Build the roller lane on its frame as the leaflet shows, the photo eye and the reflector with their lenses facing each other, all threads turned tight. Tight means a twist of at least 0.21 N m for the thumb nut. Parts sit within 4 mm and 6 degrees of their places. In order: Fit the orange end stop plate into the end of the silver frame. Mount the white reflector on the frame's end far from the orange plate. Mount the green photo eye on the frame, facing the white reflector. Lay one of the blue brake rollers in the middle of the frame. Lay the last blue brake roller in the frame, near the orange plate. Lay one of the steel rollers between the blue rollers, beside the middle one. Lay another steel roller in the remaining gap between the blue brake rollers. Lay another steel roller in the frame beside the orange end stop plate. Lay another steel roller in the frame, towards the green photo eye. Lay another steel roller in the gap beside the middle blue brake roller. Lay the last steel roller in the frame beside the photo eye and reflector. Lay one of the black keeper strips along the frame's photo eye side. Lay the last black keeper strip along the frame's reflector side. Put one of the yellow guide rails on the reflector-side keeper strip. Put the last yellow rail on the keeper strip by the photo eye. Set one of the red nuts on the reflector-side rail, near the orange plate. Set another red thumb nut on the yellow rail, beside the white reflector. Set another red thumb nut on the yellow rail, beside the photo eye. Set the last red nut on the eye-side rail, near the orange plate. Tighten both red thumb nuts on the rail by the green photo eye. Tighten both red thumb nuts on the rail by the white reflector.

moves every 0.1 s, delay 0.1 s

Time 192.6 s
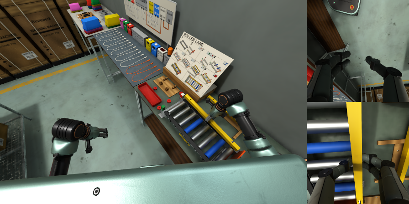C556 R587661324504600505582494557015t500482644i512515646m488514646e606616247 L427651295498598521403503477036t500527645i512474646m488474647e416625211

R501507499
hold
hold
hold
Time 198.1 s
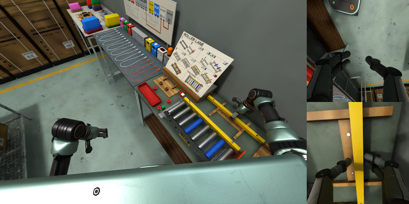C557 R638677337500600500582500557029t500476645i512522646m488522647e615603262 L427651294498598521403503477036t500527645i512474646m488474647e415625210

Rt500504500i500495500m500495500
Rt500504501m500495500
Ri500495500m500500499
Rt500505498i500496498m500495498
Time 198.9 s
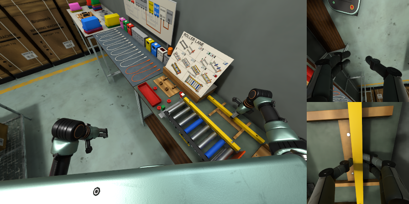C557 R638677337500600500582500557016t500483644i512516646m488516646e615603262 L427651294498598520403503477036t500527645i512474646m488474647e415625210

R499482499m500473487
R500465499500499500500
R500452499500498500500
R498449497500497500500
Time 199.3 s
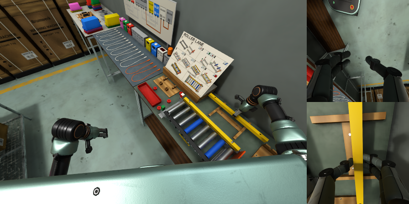C557 R638667337500600500582500558015t500484644i512516646m488516646e618601260 L427651294498598520403503477036t500527645i512474646m488474647e415625210

R491456488500497500500
R483468478500497500500
R476483470499497502500
R472493466498497504500
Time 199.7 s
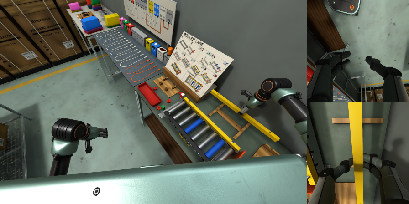C557 R634652331501600500579499562015t500484644i512516646m488516646e628588253 L427651294498598520403503477036t500527645i512474646m488474647e415625210

R464498477498497502500
R457499497501497499500
R455499515502497498500
R457499522501497499500
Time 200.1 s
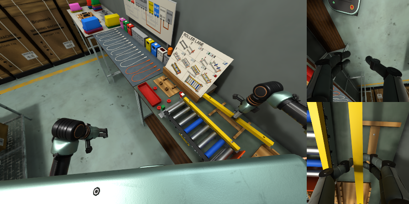C556 R618651326500600500576500565015t500484644i512516646m488516646e633579248 L426651295498598521403503477036t500527645i512474646m488474647e415625211

R466498519
R482498509500499500500
hold
hold
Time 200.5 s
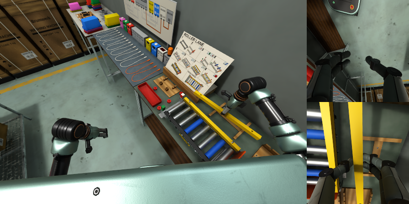C557 R607651332501600500574500567015t500484644i512516646m488516646e621600253 L427651294498598520403503477036t500527645i512474646m488474647e416625210

hold
hold
hold
R499499500
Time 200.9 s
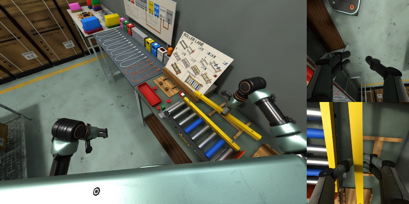C557 R607652332500600500574500567015t500484644i512516646m488516646e620600254 L427651294498598521403503477036t500527645i512474646m488474647e415625210

hold
hold
hold
B500503499
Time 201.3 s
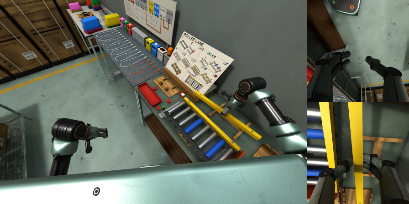C557 R607652332500600500574500567015t500484644i512516646m488516646e620600254 L427651294498598520403503477036t500527645i512474646m488474647e415625210

B498512495
B496525489
B494538484
B492550480
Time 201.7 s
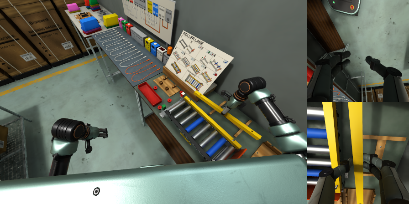C557 R606652332500600500574500567015t500484644i512516646m488516646e619600254 L425651294498598520403502477036t500527645i512474646m488474647e414624209

B491558477
B490561475
B490562475
B491561475
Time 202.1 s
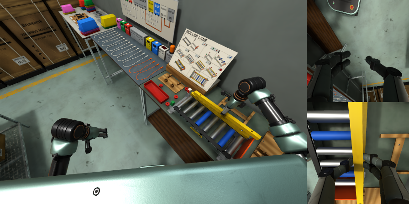C556 R607651332501600500574500567015t500484644i512516646m488516646e624600256 L427651294498598521403503477036t500527645i512474646m488474647e419624211

B492555477
B493547480
B494536485
B496524490
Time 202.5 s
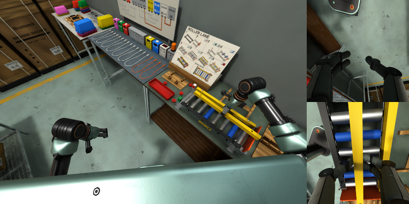C556 R608651332501600500574500567015t500484644i512516646m488516646e623600255 L427651295499598521403503477036t500527645i512474646m488474647e419625211

hold
Rt500530483i500473487
hold
hold
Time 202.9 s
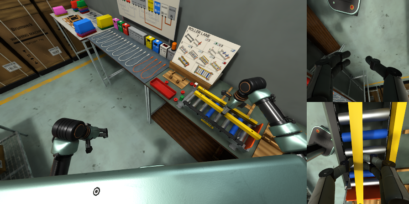C557 R608652332500600500574500567015t500484644i512516646m488516646e621600254 L427651295498598521403503477036t500527645i512474646m488474647e416625210

hold
hold
hold
hold
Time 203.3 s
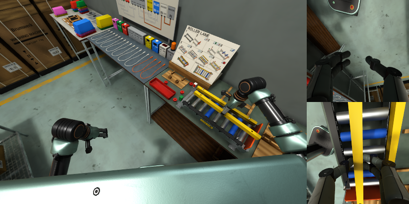C557 R607651332500600500574500567015t500484644i512516646m488516646e620600254 L427651294498598520403503477036t500527645i512474646m488474647e415625210

hold
hold
R488497496500498500500
R476495494500497500500
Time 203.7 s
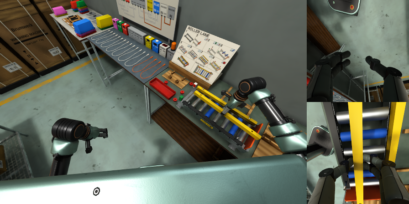C557 R607652332500600500574500567015t500484644i512516646m488516646e620600254 L426651294498598520403503477036t500527645i512474646m488474647e415625210

R475496494500497500500
R480499495
R489504496
R496506498
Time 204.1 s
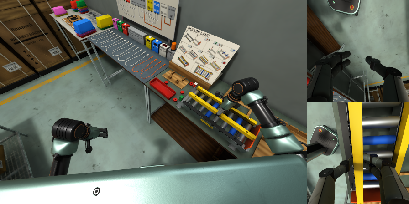C557 R598651330500600500572500570015t500484644i512516646m488516646e616605254 L427651294498598521403503477036t500527645i512474646m488474647e416625210

R499504499
hold
hold
hold
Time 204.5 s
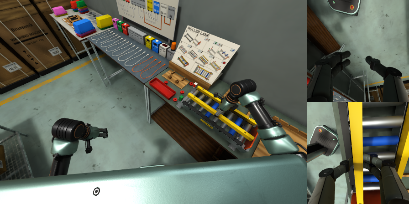C557 R597653330500600500572500570015t500484644i512516646m488516646e614607253 L427651294498598520403503477036t500527645i512474646m488474647e415625210

hold
hold
R500498498
hold
hold
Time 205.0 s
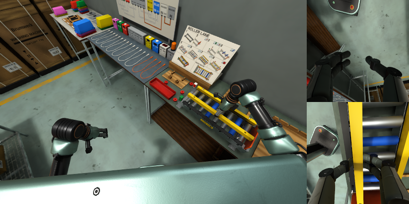C557 R597653330500600500572500570015t500484644i512516646m488516646e615607253 L427651294498598520403503477036t500527645i512474646m488474647e415625210

hold
hold
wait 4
R492498494501499500500
R485498489502499499500
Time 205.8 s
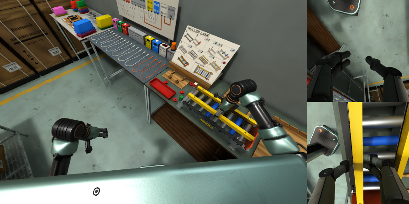C557 R597653329500600500572500570015t500484644i512516646m488516646e615606253 L427651294498598520403503477036t500527645i512474646m488474647e415625210

R484499488
R487499490501500499500
R491499493
R495500496
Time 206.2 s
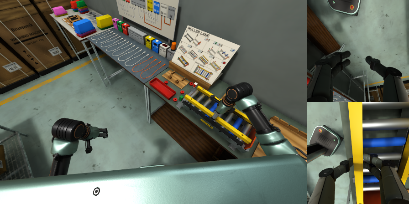C557 R591653325502600502571498570015t500484644i512516646m488516646e614608250 L427651294498598521403503477036t500527645i512474646m488474647e415625210

R498501498
R499502499
R501502499
R501502499
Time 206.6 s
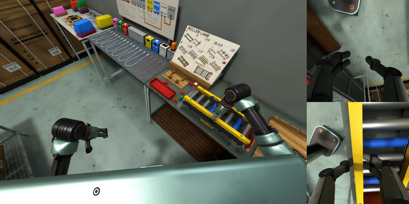C557 R591654325502600502571498570015t500484644i512516646m488516646e612609249 L427651294498598520403503477036t500527645i512474646m488474647e415625210

hold
R499499500
R498499500
R497499499
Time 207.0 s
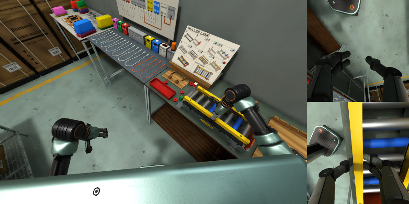C557 R591655325501600502571498570015t500484644i512516646m488516646e612610249 L427651294498598521403503477036t500527645i512474646m488474647e415625210

R497499498
R498498497
R499498497
R500499498
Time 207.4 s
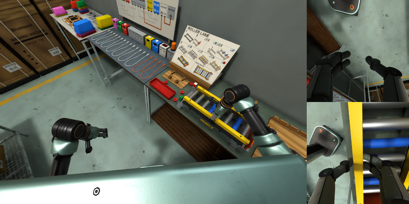C557 R590655325501600502571498570015t500484644i512516646m488516646e611610249 L427651294498598520403503477036t500527645i512474646m488474647e415625210

R501499499
R502499500
R500499500
hold
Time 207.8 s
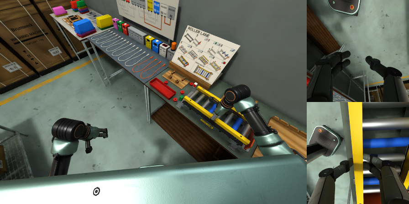C557 R591656325502600502571498570015t500484644i512516646m488516646e612610249 L427651294498598521403503477036t500527645i512474646m488474647e415625210

hold
hold
hold
R499502499
R499506499
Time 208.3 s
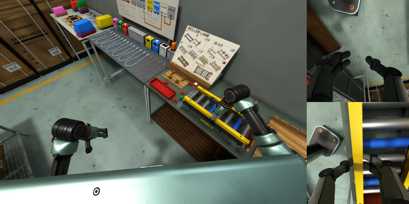C557 R591656325501600502571498570015t500484644i512516646m488516646e612610249 L427651294498598520403503477036t500527645i512474646m488474647e415625210

R499509498
R499510498
R499509499
R500508499
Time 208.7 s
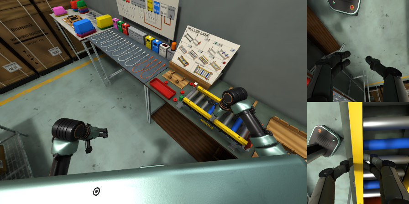C557 R591660325501600502571498570015t500484644i512516646m488516646e610612248 L427651294498598520403503477036t500527645i512474646m488474647e415625210

R499506499
R499505499
R500502499
R500500499
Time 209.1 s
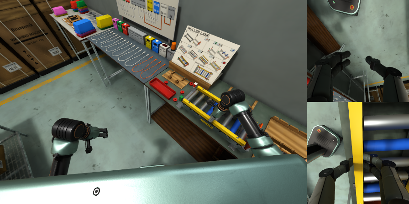C557 R591664325501600502571498570015t500484644i512516646m488516646e608614247 L427651294498598521403503477036t500527645i512474646m488474647e415625210

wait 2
Rt500516493i500485494m500485494
Rt500499500i500499500m500499500
Rt500499500i500501500m500501500
Rt500498500i500503500m500503500
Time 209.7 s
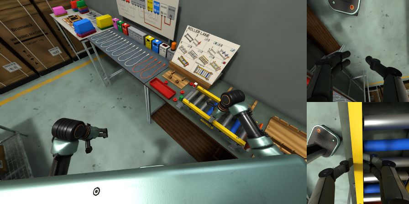C557 R591664325501600502571498570017t500483644i512517646m488516646e608614247 L427651294498598520403503477036t500527645i512474646m488474647e415625210

R499498499t500498500i500504500m500504500
R499495499t500493500i500508500m500509500
R498481501t500492500
R494469505500502500500i500506500
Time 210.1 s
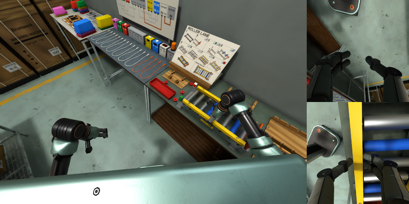C557 R591663325501600502571498570025t500479645i512521646m488521647e608614247 L427651294498598521403503477036t500527645i512474646m488474647e415625210

R481473519500504500500t500497501
R468486531500505501500
R459494539502505501500t500499501
R458498540504505501500
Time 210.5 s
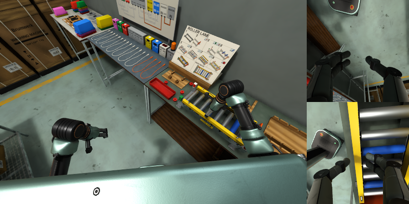C556 R583654333501600502574498567037t500472645i512527646m488527647e598618258 L426651295498598521403503477036t500527645i512474646m488474647e415625211

R459499539503505501500
R461498538501505501500
R462499538498505500500
R461499539496506499500
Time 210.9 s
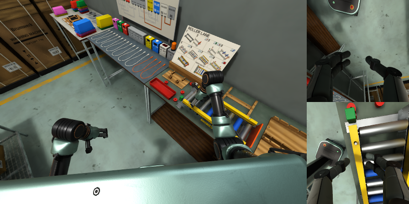C557 R567653350499600505579498561038t500472646i512527646m488527647e574622273 L427651294498598520403503477036t500527645i512474646m488474647e416625210

R460499539497506499500
R460500539500505500500
R465511534501505500500
R473523526501505500500
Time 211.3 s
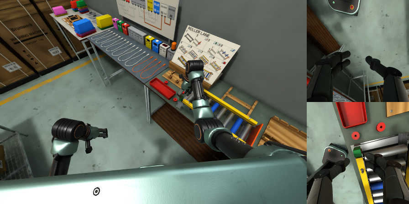C557 R550654367500600500584500555038t500472646i512527646m488527647e556614290 L427651294498598520403503477036t500527645i512474646m488474647e416625210

R485532515501504500500
R496535505
R502527499501501501500
R502516498
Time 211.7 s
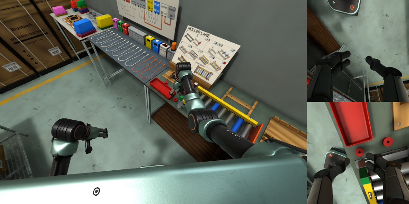C557 R541666375501600500586500550038t500472646i512527646m488527647e550608296 L427651294498598521403503477036t500527645i512474646m488474647e416625209

R501510499
R501507499
R501504499
hold
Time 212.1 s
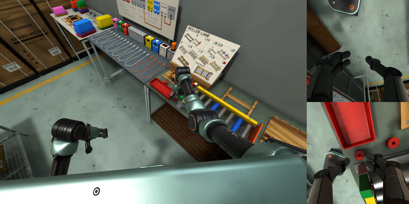C557 R542671375500600500587500550038t500472646i512527646m488527647e551608296 L427651294498598521403503477036t500527645i512474646m488474647e416625210

hold
hold
hold
hold
R501499499
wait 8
R502508499500501500500
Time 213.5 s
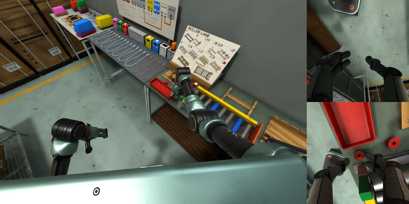C557 R542672375500600500587500550038t500472646i512527646m488527647e551608295 L427651294498598520403503477036t500527645i512474646m488474647e416625210

R502516499
R502519499
R501518499
R500511499
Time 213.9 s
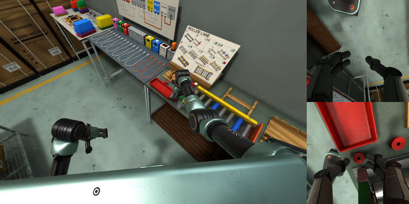C557 R542678375500600500587500549038t500472646i512527646m488527647e551607296 L427651294498598521403503477036t500527645i512474646m488474647e416625210

hold
hold
hold
Rt500505500i500496500m500496500
Rt500506500i500495500m500495500
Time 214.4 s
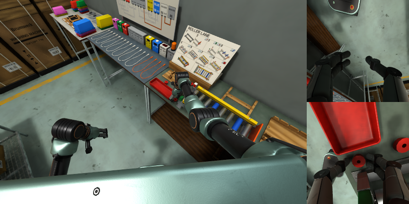C557 R542681375500600500587500549038t500472646i512527646m488527647e551607297 L427651294498598521403503477036t500527645i512474646m488474647e416625210

Rm500495500
Rt500506500i500495500m500495500
Rt500506500i500495500m500495500
Rt500506500m500495500
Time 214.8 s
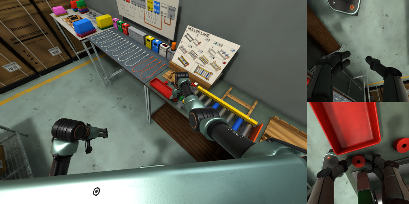C557 R542681375500600500587500549027t500478646i512522646m488522647e551607297 L427651294498598520403503477036t500527645i512474646m488474647e416625210

Rt500507498i500496499m500495499
Rt500520491i500486495m500485494
Rt500531483i500476490m500475489
Rt500534480i500473488m500472487
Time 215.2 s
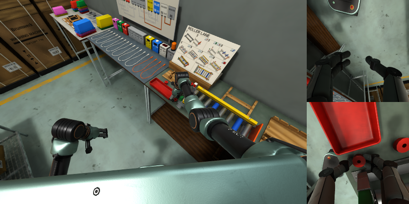C557 R542681375500600500587500549021t500482645i512520646m488520647e551607297 L427651294498598520403503477036t500527645i512474646m488474647e416625210

R501496499i500472487m500472487
R501481498
R501464498
R500451499t500531482
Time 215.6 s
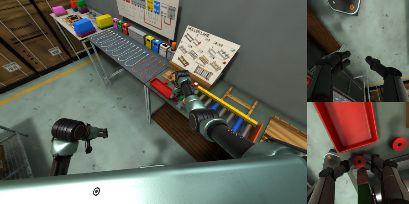C557 R543676375500600500587500549020t500483644i512520646m488520646e551607296 L427651294498598520403503477036t500527645i512474646m488474647e416625209

R501447498
R506451496499504500500
R514461493499509500500
R526478488499514500500
